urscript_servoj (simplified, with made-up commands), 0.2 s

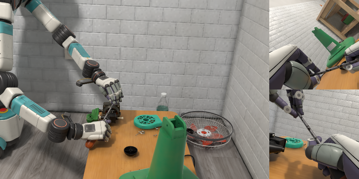R joints 20 22 32 67 109 -46 -71, 558 -475 285, 58 38 -72, 81 -26 52, 0, tips 44 81 74, 19 32 73, 6 28 74, -8 27 69, -20 28 64. L joints 73 -19 -84 49 -34 -9 72, 591 -407 399, 38 -51 -77, -26 74 -62, 0, tips 16 -42 121, 22 -56 121, 4 -50 122, -13 -49 119, -28 -52 107. Torso joints 6. Camera 435 -1469 951, 20 89 -41, 98 -20 4
right: servoj([0.3473, 0.3815, 0.5636, 1.1643, 1.9085, -0.8041, -1.2395])
right: rq_move(255)
right: set_thumb([0.044, 0.081, 0.074])
right: set_index([0.019, 0.032, 0.073])
right: set_middle([0.006, 0.028, 0.074])
right: set_ring([-0.008, 0.027, 0.069])
right: set_little([-0.020, 0.028, 0.064])
left: servoj([1.2761, -0.3284, -1.4690, 0.8552, -0.6017, -0.1529, 1.2509])
left: rq_move(255)
left: set_thumb([0.016, -0.042, 0.121])
left: set_index([0.022, -0.056, 0.121])
left: set_middle([0.004, -0.050, 0.122])
left: set_ring([-0.013, -0.049, 0.119])
left: set_little([-0.028, -0.052, 0.107])
set_torso([0.006])

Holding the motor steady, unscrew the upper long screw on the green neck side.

right: servoj([0.3253, 0.4194, 0.5195, 1.1920, 1.8725, -0.7841, -1.1297])
right: set_middle([0.006, 0.028, 0.075])
right: set_ring([-0.009, 0.027, 0.066])
right: set_little([-0.019, 0.029, 0.065])
left: servoj([1.3039, -0.3113, -1.4949, 0.8771, -0.5768, -0.1640, 1.2684])
left: set_thumb([0.019, -0.067, 0.108])
left: set_index([0.020, -0.038, 0.114])
left: set_middle([0.005, -0.045, 0.120])
left: set_ring([-0.013, -0.048, 0.119])
left: set_little([-0.028, -0.051, 0.107])
